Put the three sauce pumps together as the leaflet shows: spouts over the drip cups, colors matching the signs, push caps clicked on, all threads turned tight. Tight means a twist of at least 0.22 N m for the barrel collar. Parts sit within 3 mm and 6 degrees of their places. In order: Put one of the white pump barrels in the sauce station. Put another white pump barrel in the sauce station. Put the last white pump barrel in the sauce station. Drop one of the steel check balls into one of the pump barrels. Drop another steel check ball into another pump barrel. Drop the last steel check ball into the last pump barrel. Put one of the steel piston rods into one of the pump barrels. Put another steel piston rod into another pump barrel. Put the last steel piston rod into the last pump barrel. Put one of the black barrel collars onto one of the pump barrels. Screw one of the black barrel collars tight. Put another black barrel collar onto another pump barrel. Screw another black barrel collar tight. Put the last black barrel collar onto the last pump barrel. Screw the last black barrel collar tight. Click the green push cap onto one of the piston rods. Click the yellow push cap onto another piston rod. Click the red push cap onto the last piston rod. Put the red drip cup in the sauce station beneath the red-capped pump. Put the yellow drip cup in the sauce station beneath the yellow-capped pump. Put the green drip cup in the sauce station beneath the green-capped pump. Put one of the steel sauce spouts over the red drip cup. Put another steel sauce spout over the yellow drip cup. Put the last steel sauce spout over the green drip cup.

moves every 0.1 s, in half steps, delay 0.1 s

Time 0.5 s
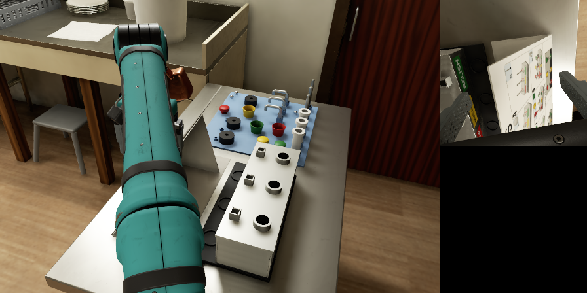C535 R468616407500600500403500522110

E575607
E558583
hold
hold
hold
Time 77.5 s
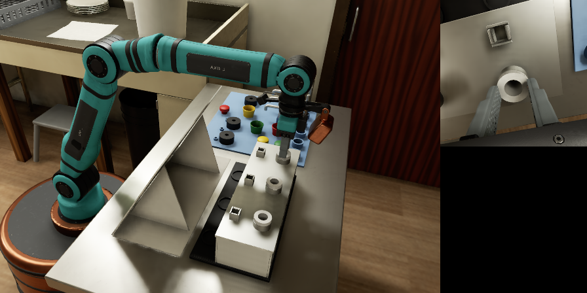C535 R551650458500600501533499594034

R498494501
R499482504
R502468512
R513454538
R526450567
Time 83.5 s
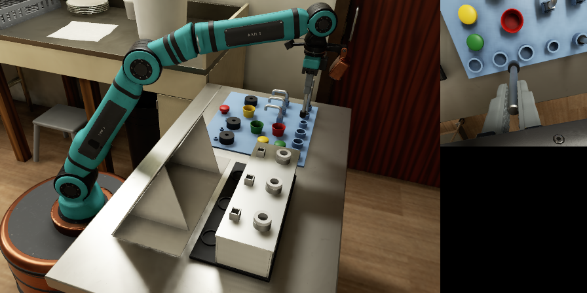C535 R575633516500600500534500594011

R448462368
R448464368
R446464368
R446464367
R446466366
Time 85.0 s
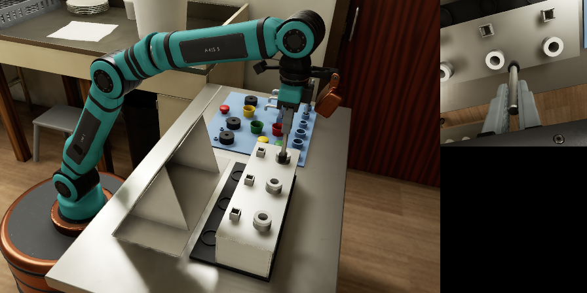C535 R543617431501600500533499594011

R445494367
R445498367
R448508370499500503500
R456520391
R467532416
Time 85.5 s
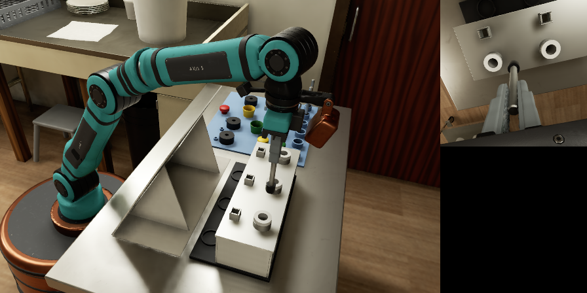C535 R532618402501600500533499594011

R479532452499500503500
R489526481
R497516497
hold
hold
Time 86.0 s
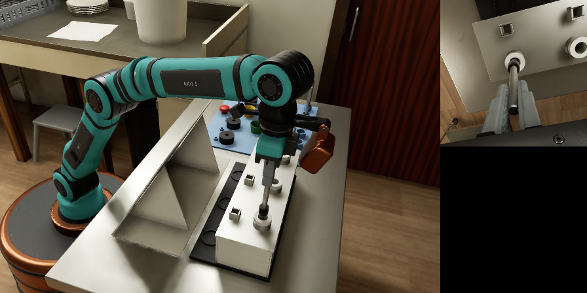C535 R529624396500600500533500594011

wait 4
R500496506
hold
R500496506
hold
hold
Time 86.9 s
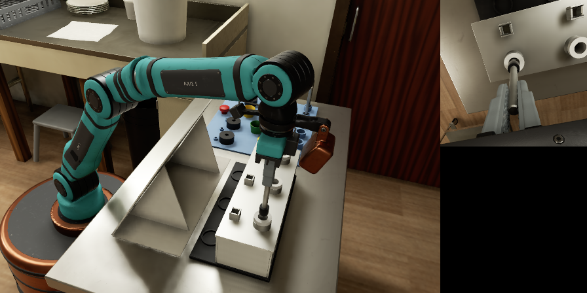C535 R530624396500600500533500594011

R498502505
R498508505499500498500
R498516505
R497522503
R499532503
R499540503
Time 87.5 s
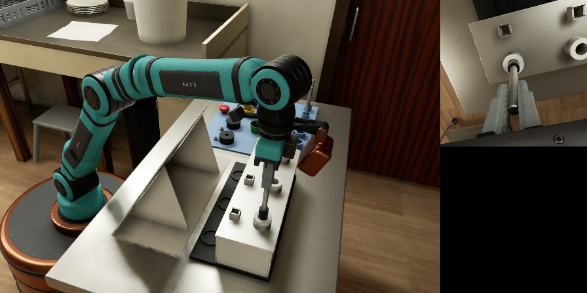C535 R530627397500600500533500594011

R499552503
R497558503
R497556503
R499550503
R499540503
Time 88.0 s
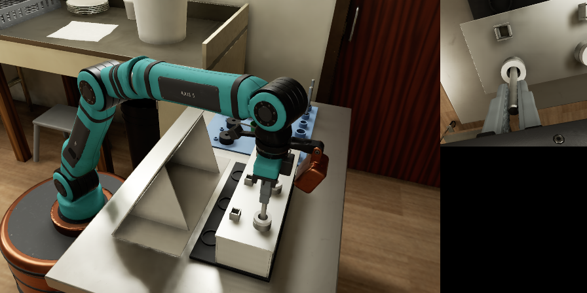C535 R529640397500600500533500594011

R499528503
R499514504
hold
R499498503
hold
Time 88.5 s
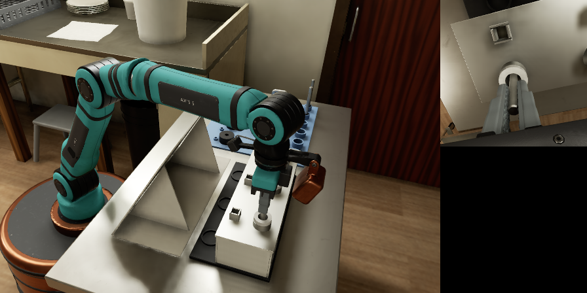C535 R530644397500600500533500594011

hold
hold
R499496503500500500523
hold
hold
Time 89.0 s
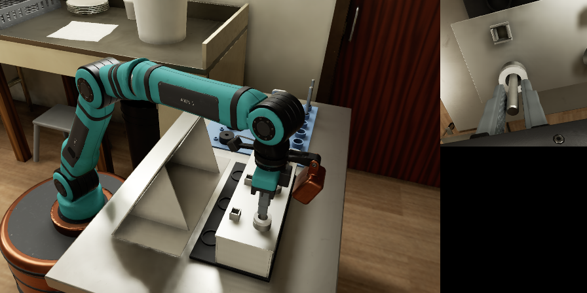C535 R530644397500600500533500594034

hold
R499494503
R499482503
R499464503
R499444503
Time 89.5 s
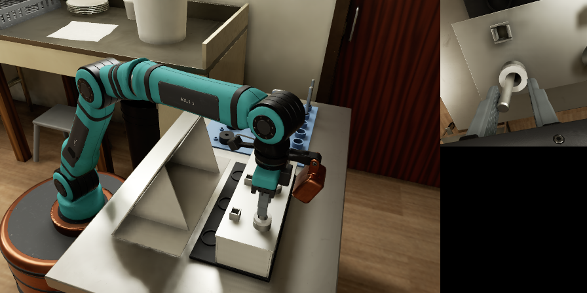C535 R530642397500600500533500594034

R498432507
R508430529
R518436557
R532450591
R542466615
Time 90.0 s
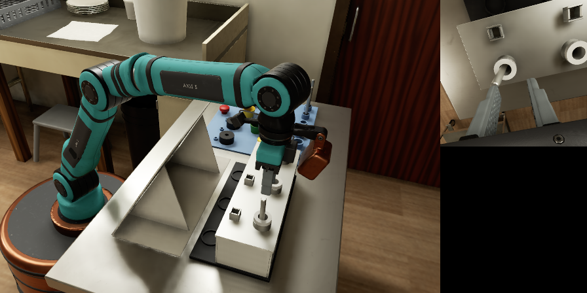C535 R532629404500600500533500594034

R547482628
R549494633
R547498634500502500500
R547502634
R547504634
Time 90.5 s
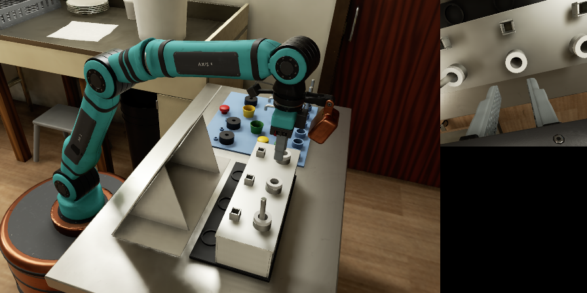C535 R544628434500600500534500594034

R548504636
R549504636
R550506633502502499500
R548506634
R548506634
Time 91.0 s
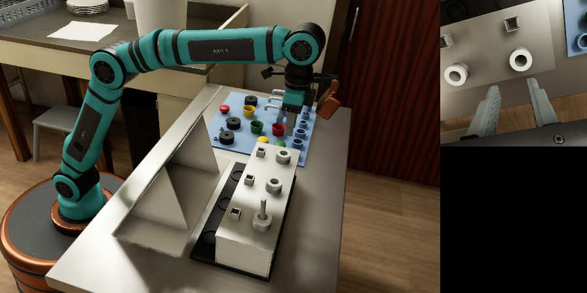C535 R554629460500600500534500594034

R547506634
R548506631
R548506631500502500500
R548506631
R547506632
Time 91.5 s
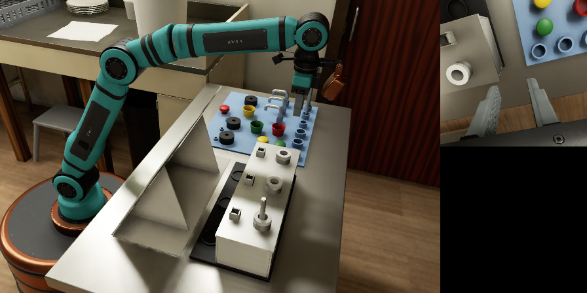C535 R565631490500600499535501594034

R547506632502502499500
R548506632
R548506632
R548508631
R547506632
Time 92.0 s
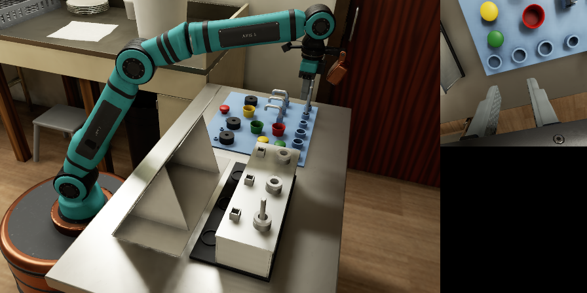C535 R576633519500600500536500593034

R546510630
R546510630502502499500
R548512629
R547516627
R545526624
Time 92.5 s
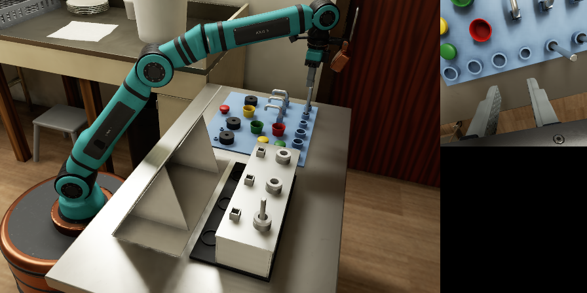C535 R587636547500600500537500593034

R540536613500502500500
R530540587
R518538555
R506526526
R499510509
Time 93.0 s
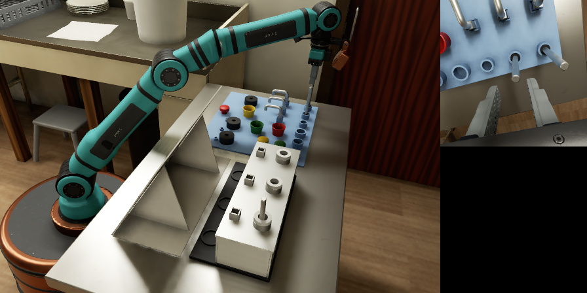C535 R592644561500600500538501593034

hold
hold
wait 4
R496496495
R495496493
hold
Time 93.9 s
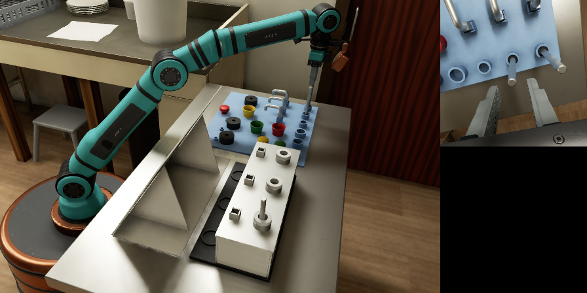C535 R592644561500600500538500593034

hold
hold
R497510499
R497522499
R496538500
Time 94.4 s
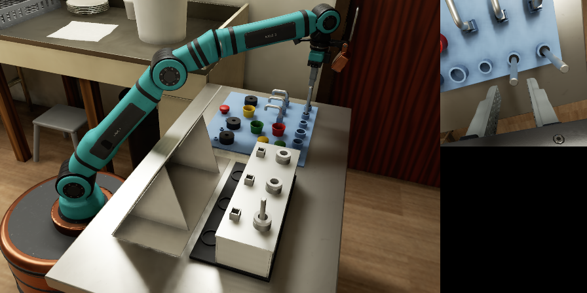C535 R592646561500600500538500593034

R497548499
R497552499
R497548499
R496538500
R496528500
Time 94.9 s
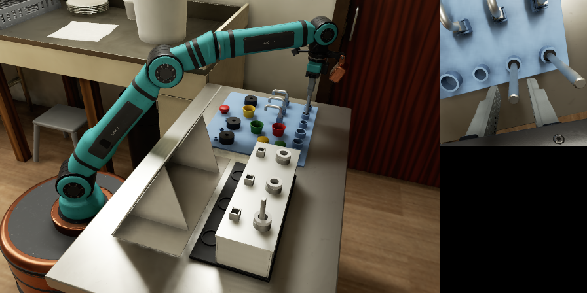C535 R592657561500600500538500593034

R497516499
hold
hold
R497498499500500500466
hold
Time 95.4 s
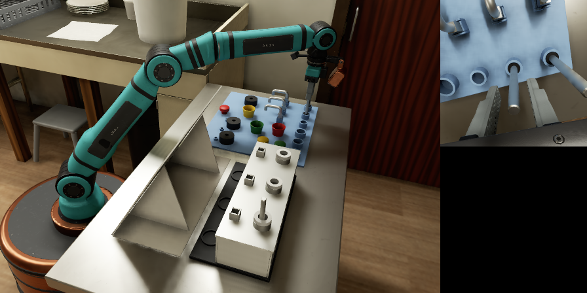C535 R592659561500600500538500593025

hold
R497496499
R497494499
R497480499
R497460499
R497440499
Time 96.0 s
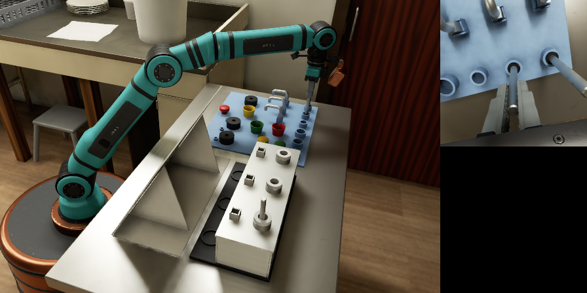C535 R592658561500600500538500593011

R495428493
R486420471
R475418443
R464424411500498500500
R456436391
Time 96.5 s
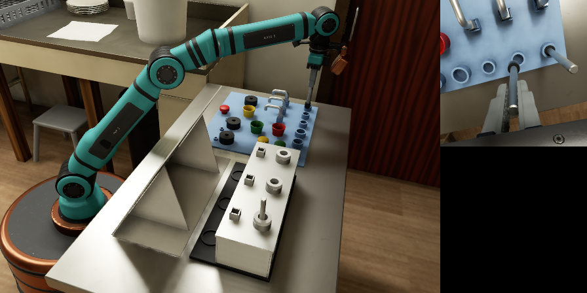C535 R590643555500600500538500593011

R449450378
R447460373
R447462371
R449466370500498500500
R449468370
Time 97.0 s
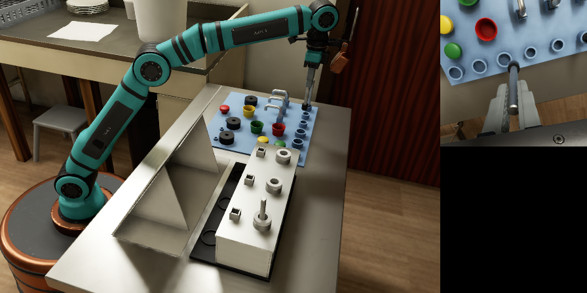C535 R580633530500600500537500593011

R446468369
R447468368
R445468369499498498500
R448470370
R448470370
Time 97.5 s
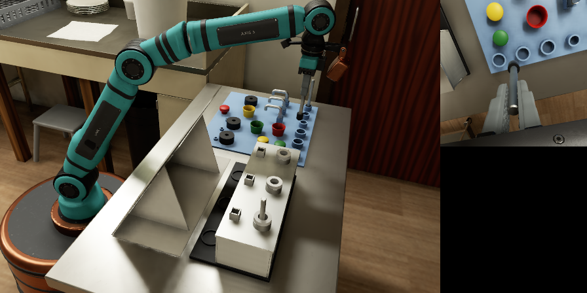C535 R568627499500600501535499594011

R447470370498498501500
R446472368
R447470370
R446470371
R446472371500498500500
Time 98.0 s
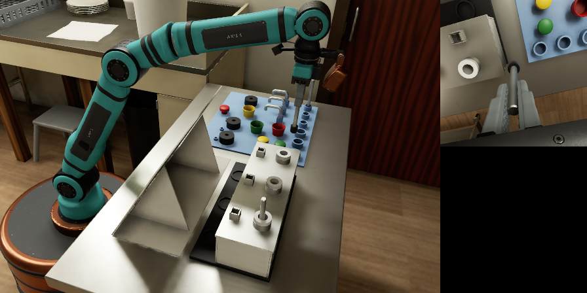C535 R558621472500600500534500594011

R445474369
R446478369
R446482368498498501500
R447490370
R449498374
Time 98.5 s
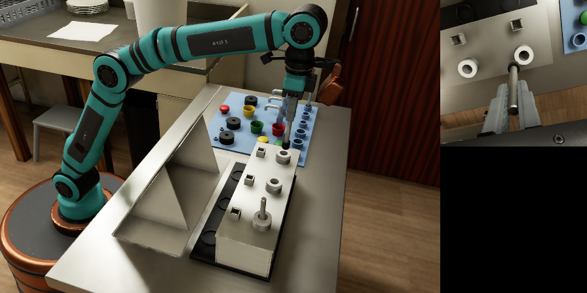C535 R548617446500600500533500594011

R456516393
R465528417
R479532452
R489526481
R497516497
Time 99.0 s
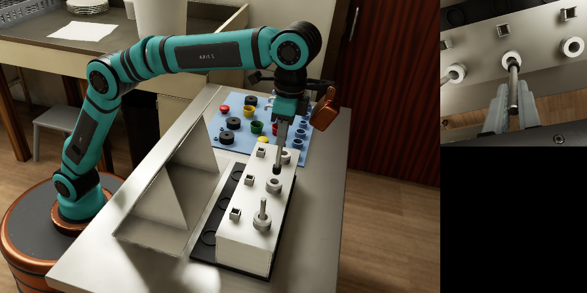C535 R540622427500600500533500594011

hold
hold
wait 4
R499496504
R500496506
hold
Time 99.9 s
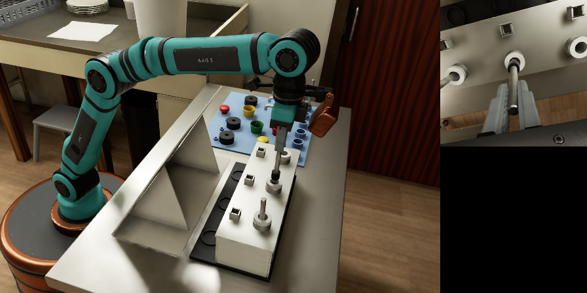C535 R540624427500600500533500594011

hold
hold
R497504503
R495510504
R495518504
R497524503
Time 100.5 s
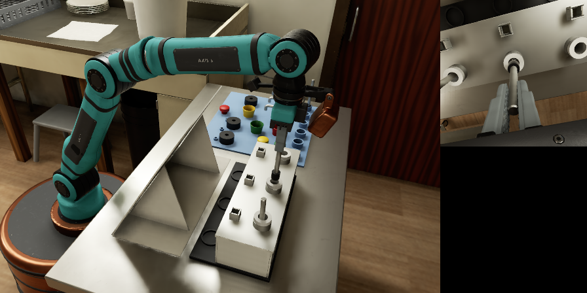C535 R540625427500600500533500594011

R499532503
R499540503
R499550503
R499558503
R499558503
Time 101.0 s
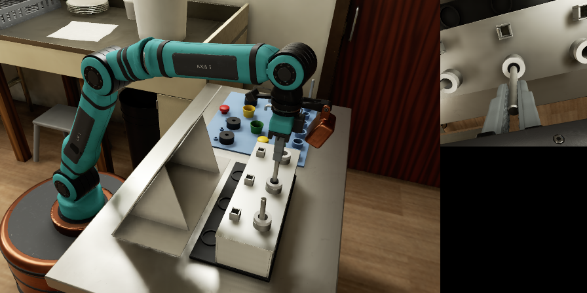C535 R540634428500600500533500594011

R499552503
R499538503
R499526503
R497514503
hold
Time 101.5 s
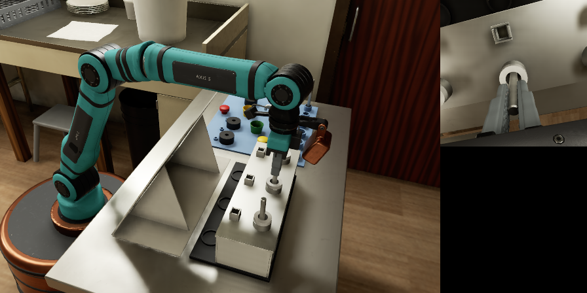C535 R540644428500600500533500594011

hold
hold
R499498503500500500523
hold
hold
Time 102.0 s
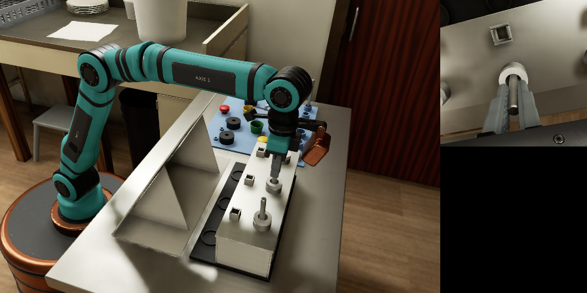C535 R540644428500600500533500594024

hold
R499494503
R499480503
R499462503
R498444501
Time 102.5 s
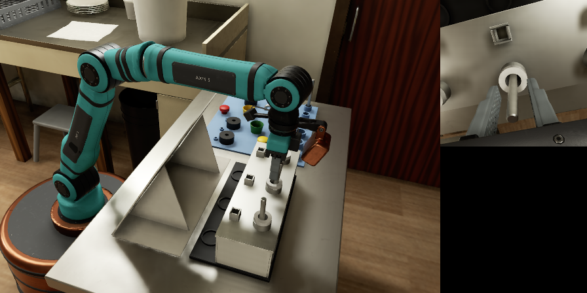C535 R540643428500600500533500594034

R499432504
R509430525499500498500
R518436553
R530452587499498498500
R541468611499498496500
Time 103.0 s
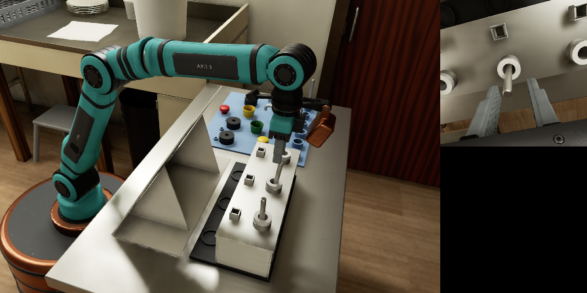C535 R543629435501600500533500594034

R546484626
R547492632498500494500
R547498632
R547502632500500494500
R549506631
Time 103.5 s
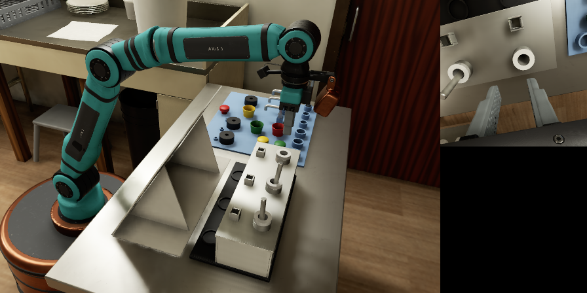C535 R552627459503600498532501595034

R549506631501500496500
R548506629499500496500
R549506629498500494500
R547506630
R547508630500498494500
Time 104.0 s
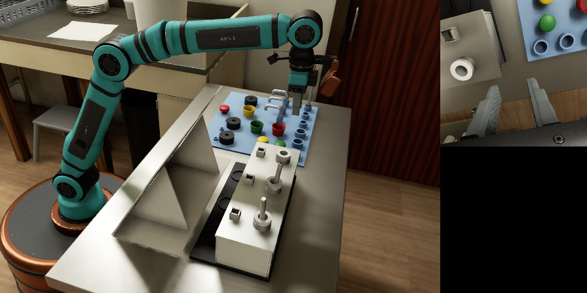C535 R563629486506600497532501595034

R549508629
R548506627500500494500
R547506628
R545506628499500496500
R548508629501500496500
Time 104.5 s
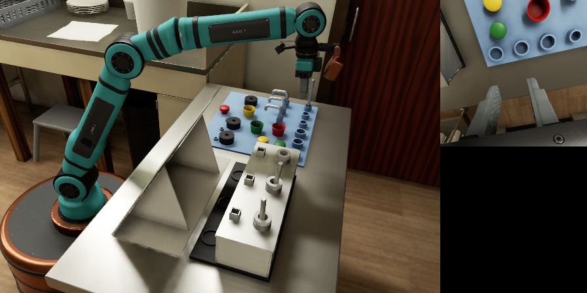C535 R575632516510599496532501595034

R548508629500498494500
R547508628
R545508628499500496500
R547508628499500496500
R547510628500500494500
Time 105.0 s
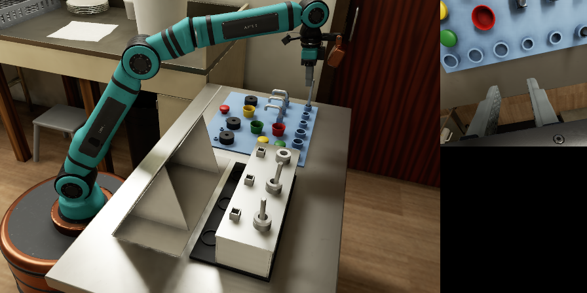C535 R585634544513599495532501595034

R546512626
R546518624501500496500
R544528620499500496500
R539538611499500496500
R528540583
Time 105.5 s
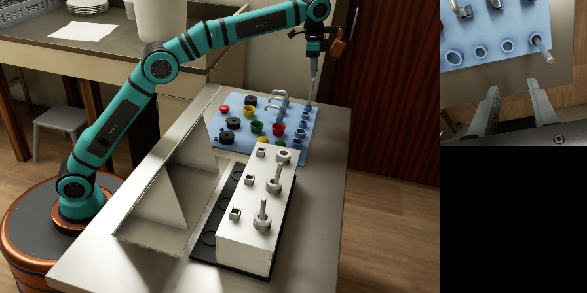C535 R595638568516599494532501595034

R518536553
R506522525
hold
R498502501
R497498499
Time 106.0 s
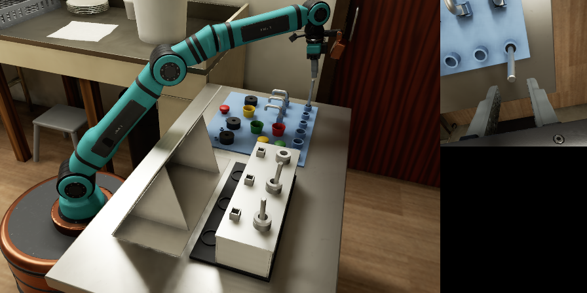C535 R598644577516598494532500595034

hold
hold
R497496499
hold
R496496495
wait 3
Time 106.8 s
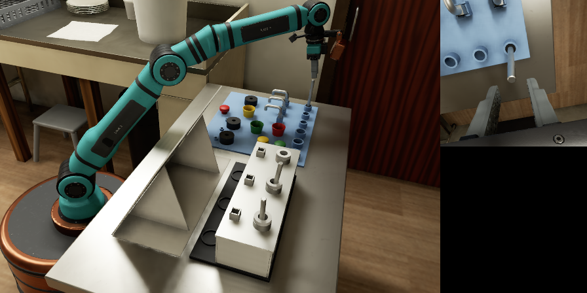C535 R598644577517598494532500595034

hold
R497516497
R495536497
R495554497
R497560499
R497554499
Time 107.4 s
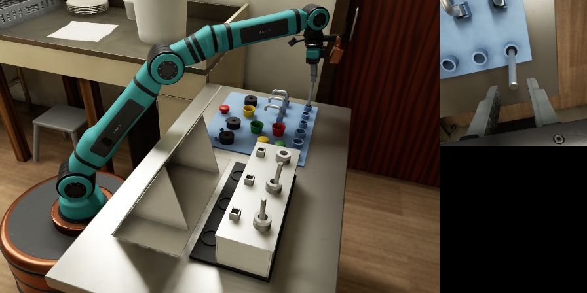C535 R598653577516598494532500595034

R497544499
R497526499
R497512499
hold
R497498499499500498466
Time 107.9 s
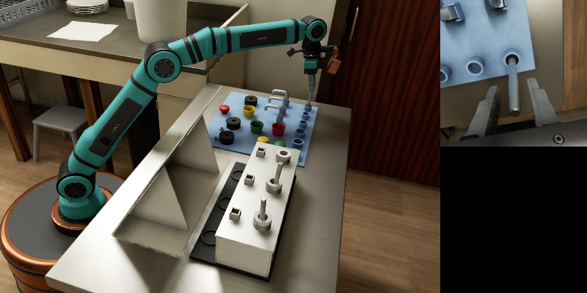C535 R598659577516598494532500595034

hold
hold
hold
R497494499
R497480499
R497462499
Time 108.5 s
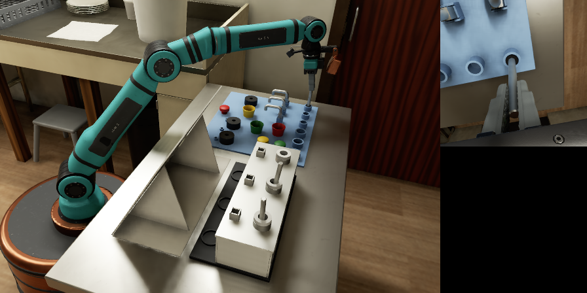C535 R598659577517598494532500595011

R496440499
R494426496
R487418473
R477418444
R465424415
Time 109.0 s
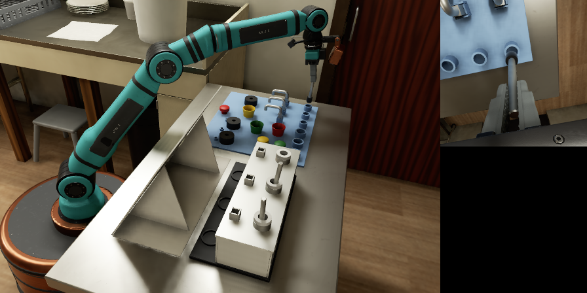C535 R597646575517598494532500595011

R455436395
R451450384
R448456376
R449462374500500500500
R448464374
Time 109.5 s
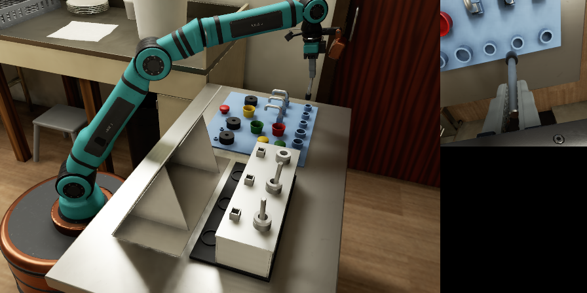C535 R588635552517598494532500595011

R447466372
R447466372
R447468372
R448468374
R448468374
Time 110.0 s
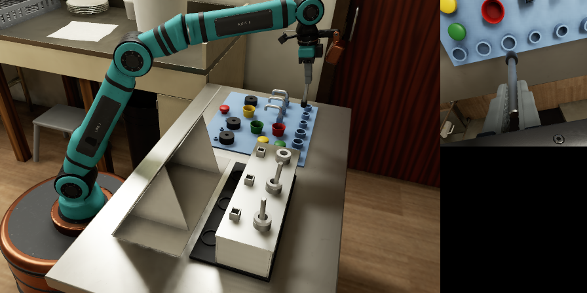C535 R577628522517598495531500595011

R447468372
R447468372
R447468372498502501500
R447472372
R447472372
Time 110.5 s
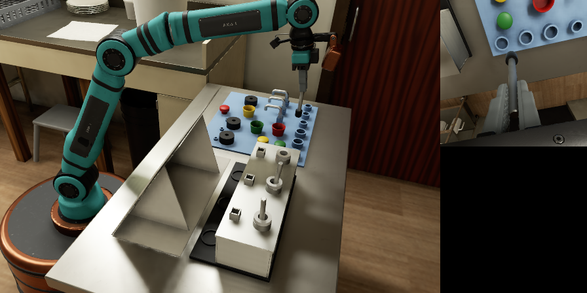C535 R566622496517598494532500595011

R446472373
R448476372
R448482372
R449492376
R456508395
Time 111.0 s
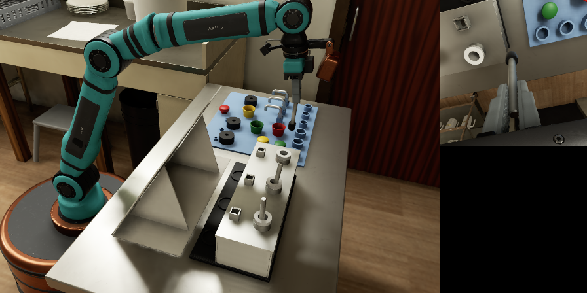C535 R557618471517598494532500595011

R464524419
R478530453
R488526479
R496514495
hold
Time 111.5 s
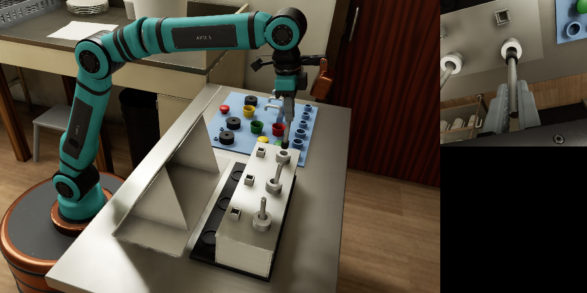C535 R551623458517598494532500595011

R498500501
hold
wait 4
R499498504
hold
hold
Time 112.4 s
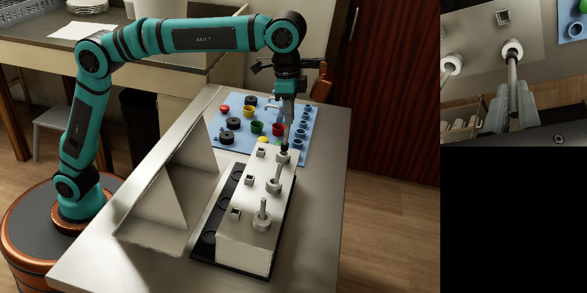C535 R551624458517598494532501595011

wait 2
R498502501
R497510503499500498500
R497518503
R497524503
R498530501
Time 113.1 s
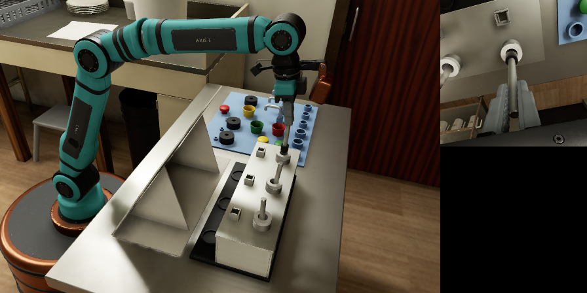C535 R551627458517598493532501595011

R498540501
R498550501
R496558501
R498558501
R498552501
